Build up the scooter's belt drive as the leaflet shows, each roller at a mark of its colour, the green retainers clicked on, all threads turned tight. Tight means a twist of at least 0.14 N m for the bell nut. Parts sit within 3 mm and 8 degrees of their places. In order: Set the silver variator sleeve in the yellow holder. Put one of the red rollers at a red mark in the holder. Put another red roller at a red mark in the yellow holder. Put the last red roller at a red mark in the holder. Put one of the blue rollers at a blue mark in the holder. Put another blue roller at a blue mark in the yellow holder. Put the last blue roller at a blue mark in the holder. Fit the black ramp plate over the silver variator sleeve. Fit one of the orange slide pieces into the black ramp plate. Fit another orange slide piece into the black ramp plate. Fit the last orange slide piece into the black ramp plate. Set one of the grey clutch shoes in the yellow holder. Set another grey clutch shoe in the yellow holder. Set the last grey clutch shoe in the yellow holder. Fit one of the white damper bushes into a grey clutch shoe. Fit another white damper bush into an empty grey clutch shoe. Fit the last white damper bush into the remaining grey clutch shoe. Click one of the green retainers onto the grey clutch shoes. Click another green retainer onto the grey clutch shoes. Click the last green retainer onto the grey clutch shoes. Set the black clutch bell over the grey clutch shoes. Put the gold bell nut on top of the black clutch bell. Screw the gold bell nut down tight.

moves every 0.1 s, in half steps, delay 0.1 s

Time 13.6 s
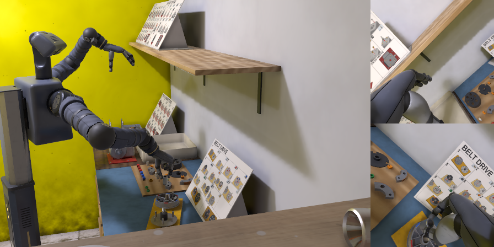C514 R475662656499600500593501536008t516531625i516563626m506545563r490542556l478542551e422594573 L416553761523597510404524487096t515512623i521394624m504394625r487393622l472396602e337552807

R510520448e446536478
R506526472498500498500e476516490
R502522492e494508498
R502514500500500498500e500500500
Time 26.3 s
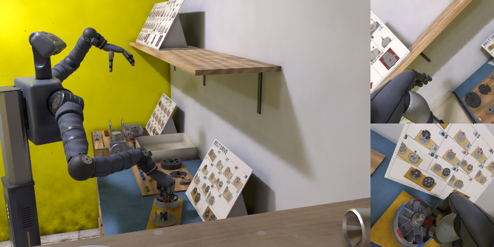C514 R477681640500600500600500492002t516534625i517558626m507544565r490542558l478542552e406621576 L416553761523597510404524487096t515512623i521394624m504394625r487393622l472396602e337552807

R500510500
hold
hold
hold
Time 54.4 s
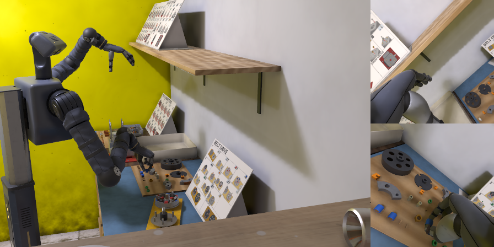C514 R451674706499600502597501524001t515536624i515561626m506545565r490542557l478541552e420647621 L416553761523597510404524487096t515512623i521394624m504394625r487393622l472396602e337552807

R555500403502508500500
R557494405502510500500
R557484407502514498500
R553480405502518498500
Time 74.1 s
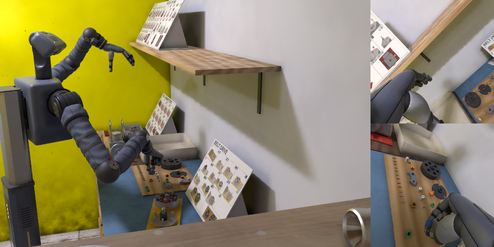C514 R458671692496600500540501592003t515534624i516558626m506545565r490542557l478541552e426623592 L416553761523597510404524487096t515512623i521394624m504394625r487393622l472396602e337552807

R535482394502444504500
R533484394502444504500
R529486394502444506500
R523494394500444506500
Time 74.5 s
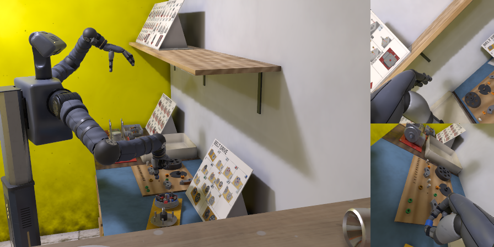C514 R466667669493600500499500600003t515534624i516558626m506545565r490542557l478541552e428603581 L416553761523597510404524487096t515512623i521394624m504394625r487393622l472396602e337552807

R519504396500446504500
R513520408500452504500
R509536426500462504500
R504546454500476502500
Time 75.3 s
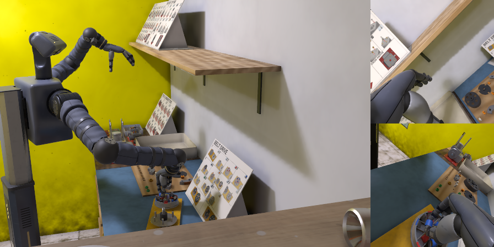C514 R471677644491600497456499590003t515534624i516558626m506545565r490542557l478541552e428608582 L416553761523597510404524487096t515512623i521394624m504394625r487393622l472396602e337552807

R498508500t502508498
hold
hold
R500500500
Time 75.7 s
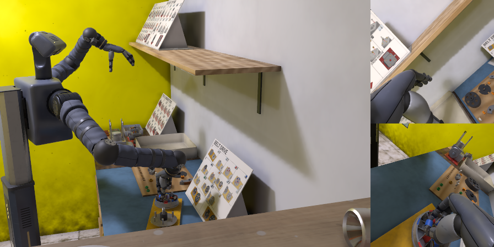C514 R471678644491600497456499590003t516534624i516558626m506545565r490542557l478541552e428608583 L416553761523597510404524487096t515512623i521394624m504394625r487393622l472396602e337552807

hold
hold
R500502500500498500500
R500504500500496500500
R500504500500494500500
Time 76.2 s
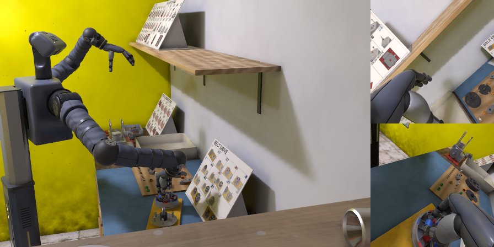C514 R471679644491600496454499589003t516534624i516558626m506545565r490542557l478541552e428609583 L416553761523597510404524487096t515512623i521394624m504394625r487393622l472396602e337552807

R498504500
R500508500502498500500
R500512500
R500516500
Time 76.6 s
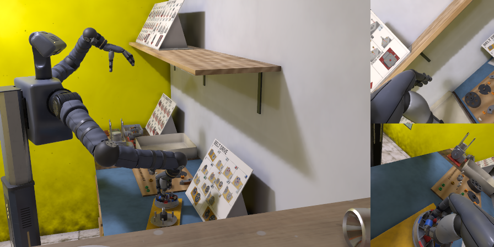C514 R471681644491600497452498588003t516534624i516558626m506545565r490542557l478541552e428611584 L416553761523597510404524487096t515512623i521394624m504394625r487393622l472396602e337552807

R500518500
R500512500
hold
R498502500
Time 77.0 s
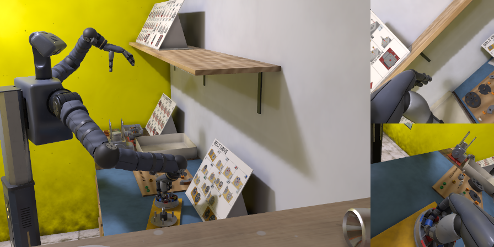C514 R471683644491600497452498588003t516534624i516558626m506545565r490542557l478541552e428612585 L416553761523597510404524487096t515512623i521394624m504394625r487393622l472396602e337552807

hold
hold
hold
hold
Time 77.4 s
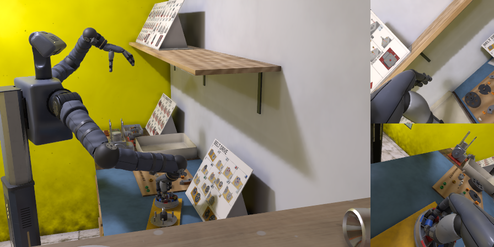C514 R471683644491600497453498588003t516534624i516558626m506545565r490542557l478541552e428612585 L416553761523597510404524487096t515512623i521394624m504394625r487393622l472396602e337552807

hold
hold
hold
Rt500507498
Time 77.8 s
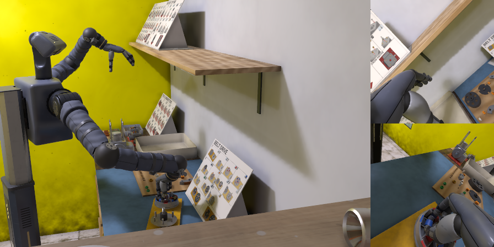C514 R471683644491600497452498588003t516534624i516558626m506545565r490542557l478541552e428612585 L416553761523597510404524487096t515512623i521394624m504394625r487393622l472396602e337552807

Rt500504499i501495498
Rt500501500i500499500
Rt500499500i500501500
Rt500498500i500503500
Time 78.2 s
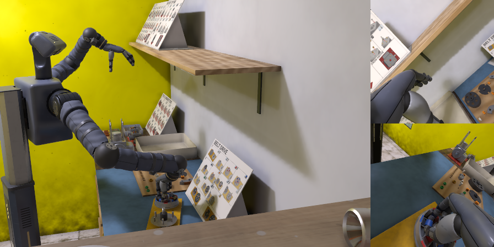C514 R471683644491600497453498588004t516533625i516559626m506545565r490542557l478541552e428612585 L416553761523597510404524487096t515512623i521394624m504394625r487393622l472396602e337552807

Rt500496500i500504500
Rt500494500i499506500m500500502r500500501l500500501
Rt499494500i499506500m500498504r500500503l500500503
Rt498494500i499506500m500499503r500499504
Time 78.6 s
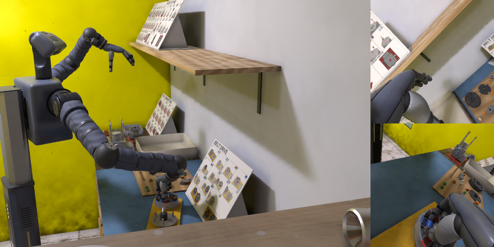C514 R471683644491600497453498588008t517530624i516562625m506545567r490542559l478541553e428612585 L416553761523597510404524487096t515512623i521394624m504394625r487393622l472396602e337552807

Ri499506500m500498505r500500504l500500503
Rt497495500i499506500r500500503l501498504
R502492502t497487500i499513500m500499504r500500502
R502474502t497485500i499515500r500500502l501499503
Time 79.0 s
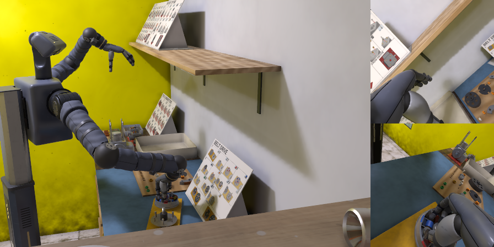C514 R471683644491600497453498588013t517526624i515567625m507543572r490542563l478539558e428612585 L416553760523597510404524487096t515512623i521394624m504394625r487393622l472396602e337552807

R504454508i500513500m500501502
R510438528500502498500t500500501i500502500m500501502r500500501
R517440554500506498500t501505501i501496501r500499501
R523466582500506500500i500494501
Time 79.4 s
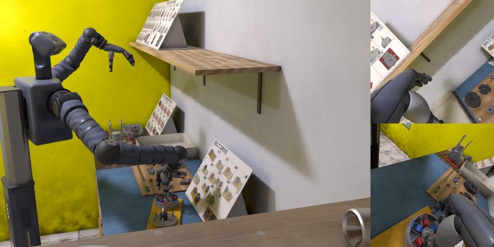C514 R473671650492600497454499589027t514518625i515577625m507543574r490541565l479539559e430609585 L415552760523597510404524487096t515512623i521394624m504394625r487393622l472396602e337552807

R527490602500506500500t501504500r500499501
R529500610500506502500
R525502612502506502500
R521504610502506500500
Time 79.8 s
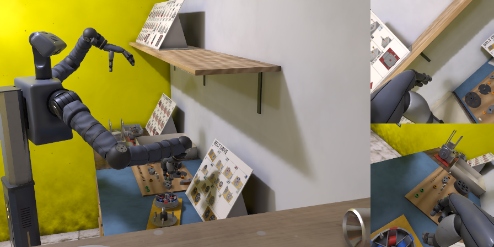C514 R478670673490600498458498591022t515521625i515573626m507543574r490540566l479539559e438620602 L416553761523597510404524487096t515512623i521394624m504394625r487393622l472396602e337552807

R521504610
R521504610502504498500
R519506610502504498500
R519506610500504496500
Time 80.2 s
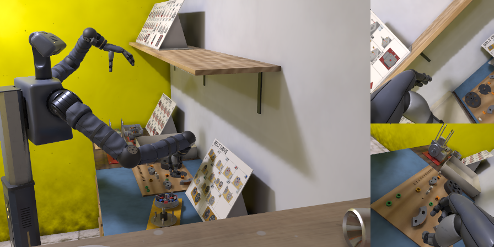C514 R483671697491600499461497592022t515521625i515573626m507543574r490540566l479539559e444626623 L416553761523597510404524487096t515512623i521394624m504394625r487393622l472396602e337552807

R517506610500504494500
R515508610502502494500
R515512606502502492500
R513516602502502490500
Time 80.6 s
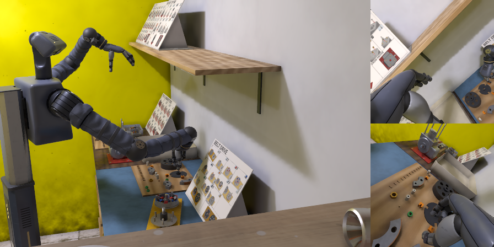C514 R486673722495600499463499593022t515521625i515573626m507543574r490540566l479539559e447625645 L416553761523597510404524487096t515512623i521394624m504394625r487393622l472396602e337552807

R511522590502502492500
R507528568502502494500
R504532544502502494500
R502530522
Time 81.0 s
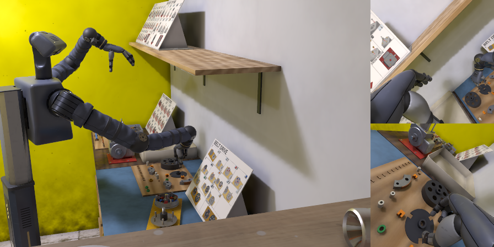C514 R488679737499600500464500593022t515521625i515573626m507543574r490540566l479539559e446623661 L416553761523597510404524487096t515512623i521394624m504394625r487393622l472396602e337552807

R502522508500500498500
R502510502
hold
hold
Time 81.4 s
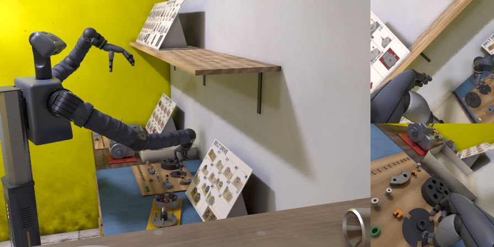C514 R489682739500600500464500593022t515521625i515573626m507543574r490540566l479539559e445623663 L416553761523597510404524487096t515512623i521394624m504394625r487393622l472396602e337552807

hold
R494516498
R490534494
R492536496
R496526498
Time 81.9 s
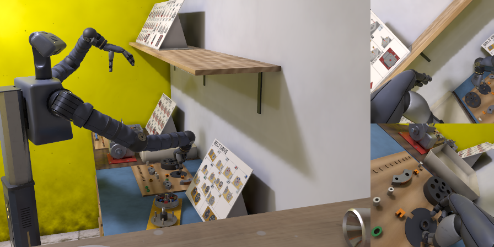C514 R487687738500600500464500593022t515521625i515573626m507543574r490540566l479539559e444625663 L416553761523597510404524487096t515512623i521394624m504394625r487393622l472396602e337552807

R498514500
hold
hold
Rt500504500i500495500
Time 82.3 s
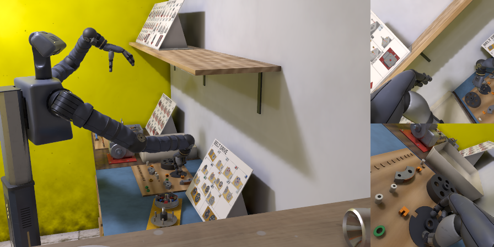C514 R487689738500600500464500593022t515521625i515573626m507543574r490540566l479539559e443625664 L415552761523597510404524487096t515512623i521394624m504394625r487393622l472396602e337552807

Ri500494500
Rt500505500i500494500
Rt500505500i501493500
Rt499500500i501493500
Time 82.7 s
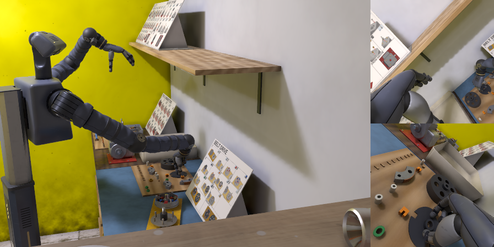C514 R487689738500600500464500593016t515525625i515569626m507543574r490540566l479539559e443625664 L415553761523597510404524487096t515512623i521394624m504394625r487393622l472396602e337552807

Ri501493500
Ri501492499
Ri500492499
Ri500493500
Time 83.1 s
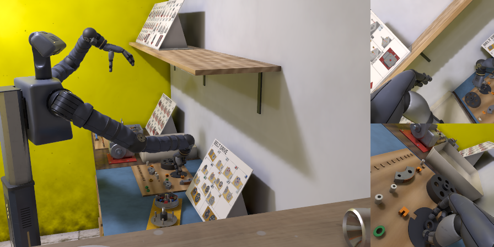C514 R487689738500600500464500593013t515524625i516561626m507543574r490540566l479539559e443625664 L415553761523597510404524487096t515512623i521394624m504394625r487393622l472396602e337552807

Rt501505499i500498499
Rt501511498i501495498m500500498r500500499l500500499
Rt502515497i502491496m500500497r500500497l501500497
Rt501513497m500500497
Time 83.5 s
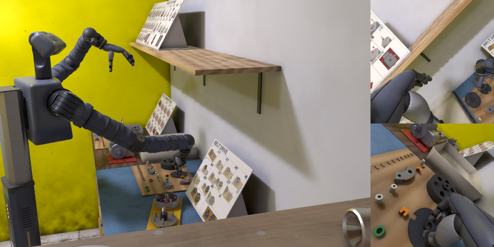C514 R487689738500600500464500593012t515525625i516559626m507544573r490540565l478539559e443625664 L415553761523597510404524487096t515512623i521394624m504394625r487393622l472396602e337552807

Rm500500497r500500497
Rm500500497r500500497l501500498
Rm500500497l500500498
Rm500500497r500500497l500500498
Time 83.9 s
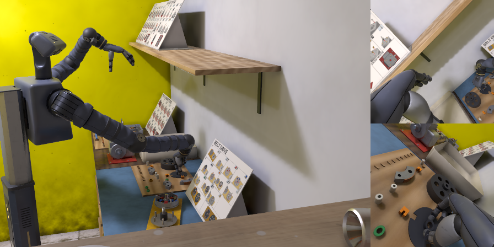C514 R487689738500600500464500593011t515526624i516559626m507544569r490540561l479539556e443625664 L415553761523597510404524487096t515512623i521394624m504394625r487393622l472396602e337552807

R500498498m500500497r500501497l500500498
R500482498
R500460494t501509498i501491497m500500497r500501498l500501498
R498436472t501506499i500494498r500501498e513498440
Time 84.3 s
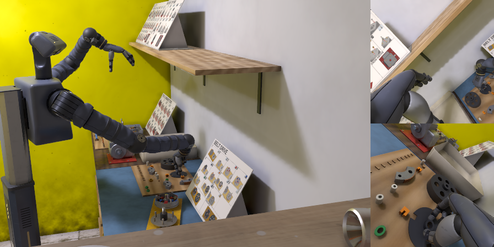C514 R487687738500600500464500593011t515526624i516559626m507544566r490541558l479540553e444625661 L416553761523597510404524487096t515512623i521394624m504394625r487393622l472396602e337552807

R491428446500502500500t501505499i500495498m500501499r500501500
R487444418502504500500t501507499i501493498m500500501l500501500
R485466400502506500500i501492498
R483486390502508502500t501509498i502491497m499500500r500501500
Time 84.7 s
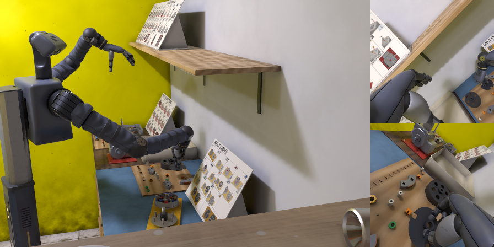C514 R485674724501600501466500594012t515525625i516560626m507544565r490542558l478541552e445627639 L416553761523597510404524487096t515512623i521394624m504394625r487393622l472396602e337552807

R483494390502510502500t501510498i502490497m500501498r500501499l500500499
R483496392500514502500t501511497i502489496r500501498
R483494392500518500500l500501499
R483488392500522502500m500500499
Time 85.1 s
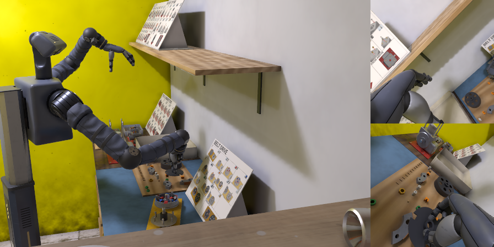C514 R482673700501600502475499597011t515526624i516559625m507545564r490543557l478541552e439627613 L416553761523597510404524487096t515512623i521394624m504394625r487393622l472396602e337552807

R483482392500524502500i501490497
R485480392500522502500
R487482392498518502500
R489486394498512502500e467420412
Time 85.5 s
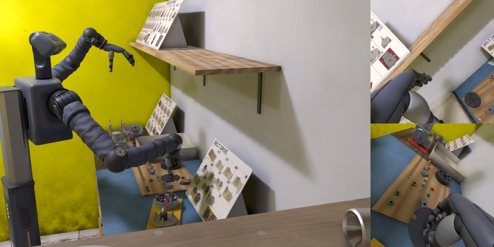C514 R478669676500600502492498600011t515526624i516560626m507545563r490543556l478542551e431616590 L416553760523597510404524487096t515512623i521394624m504394625r487393622l472396602e337552807

R489490398498508500500
R491498406498506500500
R491506418498506502500e470452460
R493518440e468500478
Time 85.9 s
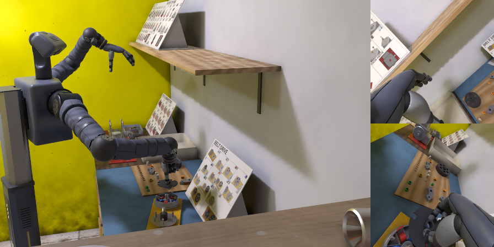C514 R477668654500600501498499600011t515526624i516560626m507545563r490543556l478542551e424600576 L416552760523597510404524487096t515512623i521394624m504394625r487393622l472396602e337552807

R494526462e474522490
R498522482
R500514494
R500508500
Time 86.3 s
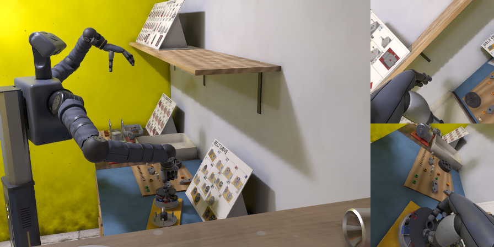C514 R476672647500600501499499600011t515526624i516560626m507545563r490543556l478542551e421603575 L416553760523597510404524487096t515512623i521394624m504394625r487393622l472396602e337552807

R498506502
R498504500
hold
hold
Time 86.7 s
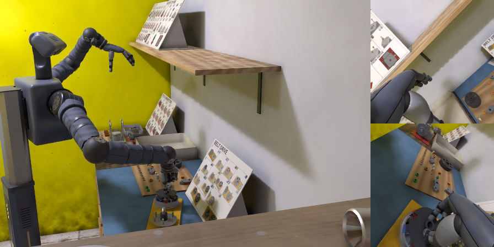C514 R476674647499600500499500600011t515526624i516560626m507545563r490543556l478542551e421604575 L416553761523597510404524487096t515512623i521394624m504394625r487393622l472396602e337552807

hold
R500500500500500498500
R500500500502498496500
R500502500
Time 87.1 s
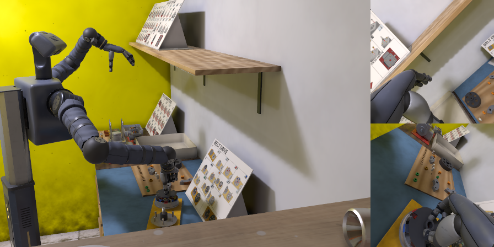C514 R476674647501600501499499600011t515526624i516560626m507545563r490543556l478542551e420604575 L416553761523597510404524487096t515512623i521394624m504394625r487393622l472396602e337552807

R500502500502498498500
R500504500502498498500
R498508500
R498514502
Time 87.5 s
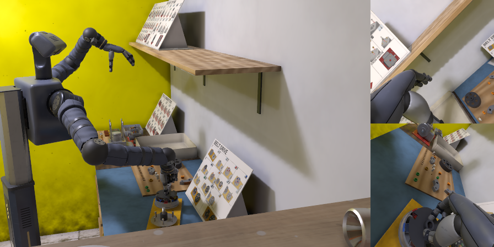C514 R476675647502600502497498600011t515526624i516560626m507545563r490543556l478542551e420606575 L416553761523597510404524487096t515512623i521394624m504394625r487393622l472396602e337552807

R500518502
R500518500t500510498i502489496
R500516500
R500508500
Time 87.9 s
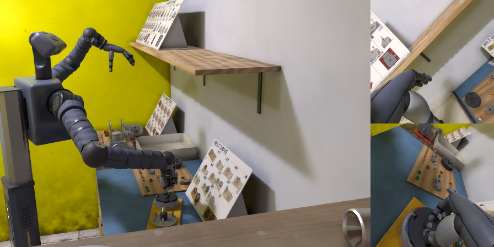C514 R476679647502600502498498600011t514525624i516559625m507545563r490543556l478542551e419609577 L416553761523597510404524487096t515512623i521394624m504394625r487393622l472396602e337552807

hold
hold
R500500500t501508499i500492498
Rt500503499i500497499
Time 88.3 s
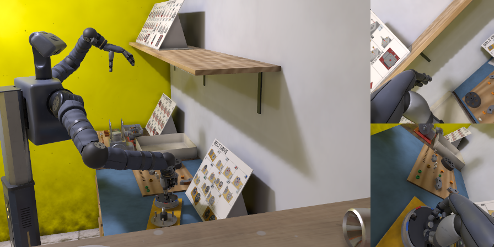C514 R476680647502600502498498600012t514525624i516559625m507545563r490543556l478542551e419609577 L416553761523597510404524487096t515512623i521394624m504394625r487393622l472396602e337552807

Rt500499500i500501500
Rt500498500i500502500
Rt500497500i500503500
Rt500496500i500504500
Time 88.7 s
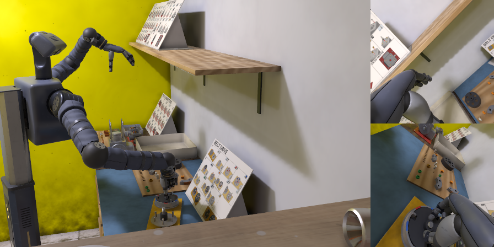C514 R476680647502600502498498600015t514523624i516561626m507545563r490543556l478542551e419609577 L416553761523597510404524487096t515512623i521394624m504394625r487393622l472396602e337552807

Rt501496500i500508500m500498503r500499502l501498502
Rt501499500i499507500m500497505r500498506l500499503
Rt501502500i499505500m500499509r500499504l500499504
Rr500499502l500499503
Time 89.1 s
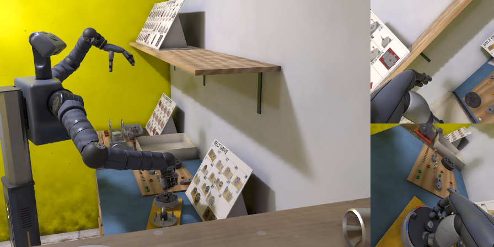C514 R476680647502600502498498600020t515521624i515569626m507542568r490541561l478541554e419609577 L416553761523597510404524487096t515512623i521394624m504394625r487393622l472396602e337552807

R498496500t501505500i500499500m499501506r500499505l501498506
R500480500t500505499i500495499m499501502l501499504
R502462506500502500500t501509498i501490498m500501498r500500501l501500500
R504452528500512500500t501509498i501489498m500500497r500500497e514466496
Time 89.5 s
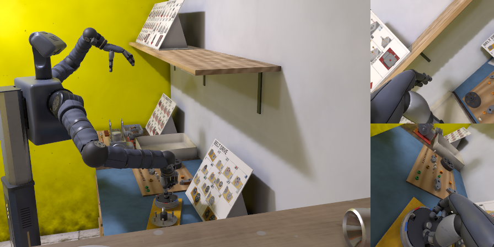C514 R476675648502600502498498600012t515527624i516565625m506544573r490540565l479539559e420606576 L416553760523597510404524487096t515512623i521394624m504394625r487393622l472396602e337552807

R509456556498524500500t500498501i500503501m500500502r500500501l500500501
R511478582498536498500i499507501m500500502l500500502
R507500600498544498500i499507501m500500502r500500502
R503508610500548500500m500500501r500500501l500500501e520574548
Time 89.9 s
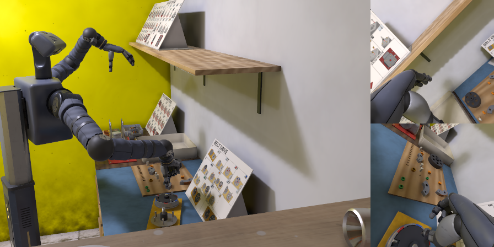C514 R478670664503600499523500597015t515526624i515567625m506544573r490540565l479539559e426604579 L416553761523597510404524487096t515512623i521394624m504394625r487393622l472396602e337552807

R501506614500548500500e513604566
R497504614500550498500e507610584
R495500614500550498500e505606600
R493500612500552498500
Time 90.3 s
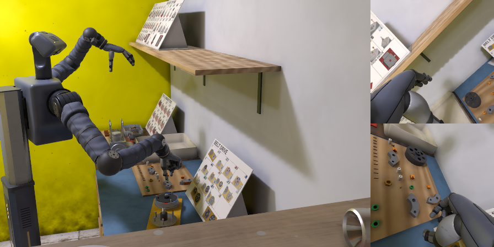C514 R477671688502600498556500583015t515525625i515568625m506543574r490540566l479539560e428627597 L416552760523597510404524487096t515512623i521394624m504394625r487393622l472396602e337552807

R493502612500552498500
R493504610502554500500
R491508608502554500500
R487512598500552500500
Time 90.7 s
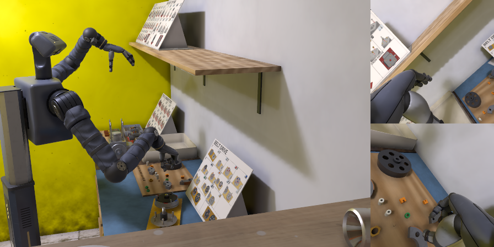C514 R476672713501600499584500554015t515525625i515568625m506543574r490540566l479539560e427644627 L416553761523597510404524487096t515512623i521394624m504394625r487393622l472396602e337552807

R485518584502548500500
R487528564502540500500
R490536542502528500500
R496534522502516500500
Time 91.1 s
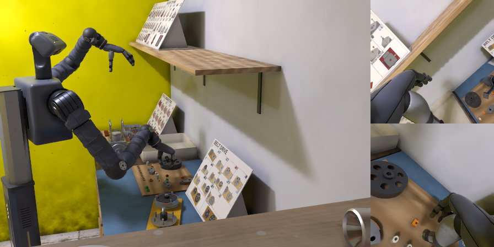C514 R473678728501600500596500526015t515525625i515568625m506543574r490540566l479539560e422649647 L415553761523597510404524487096t515512623i521394624m504394625r487393622l472396602e337552807

R498528506
R500516500500502500500
hold
hold
